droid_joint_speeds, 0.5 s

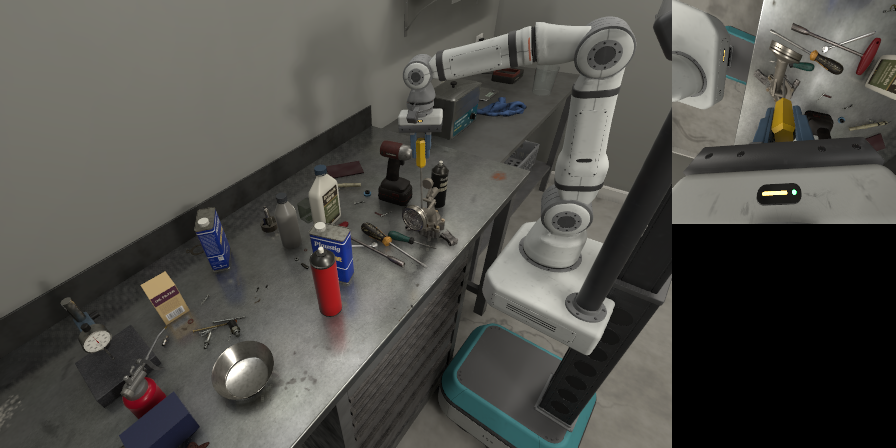R joints -19 0 105 1 79 83, 430 130 311, -7 -1 -100, 90 43 -7, 25. Torso joints 526. Base. Camera -59 950 853, 56 -53 -64, -74 -67 -10

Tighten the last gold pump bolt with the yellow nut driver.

[-0.02, -0.01, -0.01, -0.01, 0.01, 1.81, 0.86, 0.000, 0.000, 0.000, 0.000]
